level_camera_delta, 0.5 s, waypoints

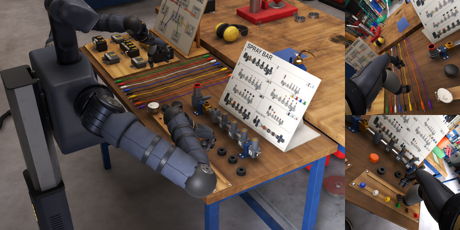R 54 1054 1372, 4 100 3, 87 -5 49, 25, tips 15 27 124, 23 67 126, 6 67 126, -10 41 66, -22 39 59. L -103 923 1823, 0 100 0, -80 0 -61, 60, tips 15 -9 124, 24 -84 125, 6 -85 126, -10 -40 66, -21 -39 60. Base. Camera 1985, -3 55 84, 100 5 0

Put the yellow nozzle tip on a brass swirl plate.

R469523498499505500499t500500500i500500500m500500500r500500500l500500500 L500500500500500500499t500500500i500500500m500500500r500500500l499500499 B500500500
